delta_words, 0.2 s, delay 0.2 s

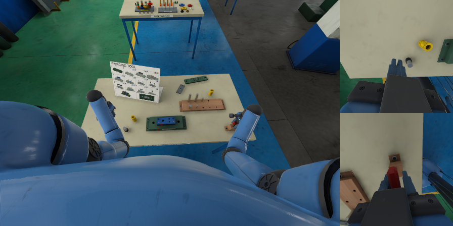R 490 796 323, 0 100 0, 5 0 -100, 34. L -413 730 373, 0 100 0, 98 0 -18, 5. Base. Camera 875, 0 88 47, 100 0 0

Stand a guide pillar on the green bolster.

R up 52 tipaway 0 L right 0 open 2 B500500500
